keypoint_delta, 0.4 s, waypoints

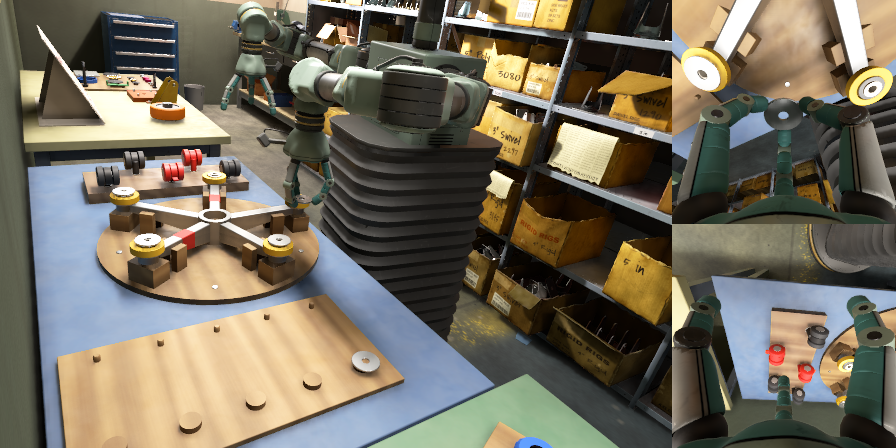R -225 302 1419, 0 100 0, 10 0 -99, 142, tips 0 -82 147, 71 41 147, -71 41 147. L -27 376 923, 0 100 -1, -51 1 86, 40, tips 0 28 146, 25 -14 146, -24 -13 146. Base. Camera 523, 5 42 91, 99 -12 0

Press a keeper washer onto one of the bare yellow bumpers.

R500500501 L487507611507500490492501515t500490496i486508495m514507494 B500500500
